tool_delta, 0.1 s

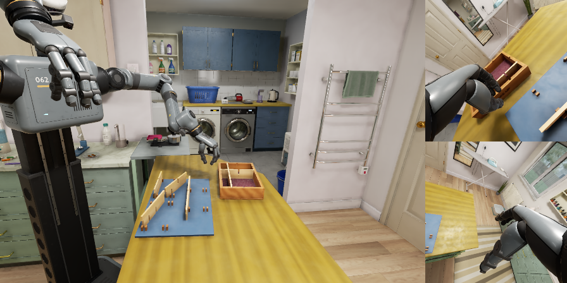R -273 44 422, 0 100 0, 87 0 -49, 96, tips 17 -13 122, 29 106 123, 6 107 125, -18 107 121. L -11 381 918, 1 100 0, -99 1 15, 15, tips 16 -31 123, 25 -62 124, 6 -63 125, -13 -40 67. Base. Camera 1363, 1 30 96, 100 -2 0

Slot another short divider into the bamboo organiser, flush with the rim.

R500500500t500500500 L544548500503500511500t500501500i501499500m500501500r500500499 B500500500
